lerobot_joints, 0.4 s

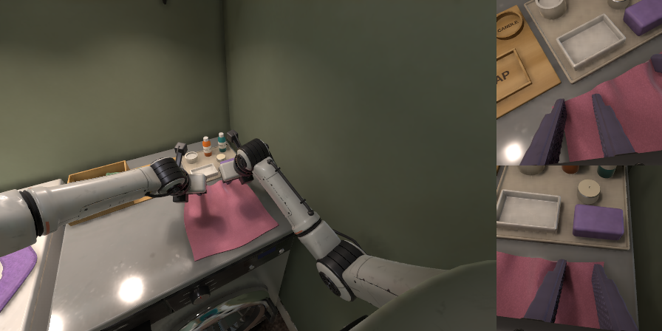R joints 30 9 -12 90 6 -82 14, 638 -235 20, 58 -3 -81, -4 -100 0, 35. L joints 86 -3 -114 60 -113 44 -122, 643 -86 20, 54 -22 -82, -38 -92 -1, 36. Torso joints 395. Head -27 40. Camera 144 -38 524, 68 -35 -64, -46 -89 0
{"right_j1.pos": 29.7, "right_j2.pos": 9.3, "right_j3.pos": -12.3, "right_j4.pos": 89.6, "right_j5.pos": 6.3, "right_j6.pos": -82.2, "right_j7.pos": 14.4, "right_grip.pos": 28, "left_j1.pos": 86.1, "left_j2.pos": -3.0, "left_j3.pos": -113.6, "left_j4.pos": 59.9, "left_j5.pos": -113.5, "left_j6.pos": 44.3, "left_j7.pos": -121.9, "left_grip.pos": 28, "t1.pos": 394.7, "pan.pos": -27.1, "tilt.pos": 40.0}

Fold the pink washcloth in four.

{"right_j1.pos": 29.4, "right_j2.pos": 9.3, "right_j3.pos": -12.3, "right_j4.pos": 89.2, "right_j5.pos": 6.5, "right_j6.pos": -81.9, "right_j7.pos": 14.4, "right_grip.pos": 20, "left_j1.pos": 85.7, "left_j2.pos": -3.2, "left_j3.pos": -113.7, "left_j4.pos": 59.6, "left_j5.pos": -113.5, "left_j6.pos": 44.1, "left_j7.pos": -121.7, "left_grip.pos": 20, "t1.pos": 394.2, "pan.pos": -27.0, "tilt.pos": 39.9}
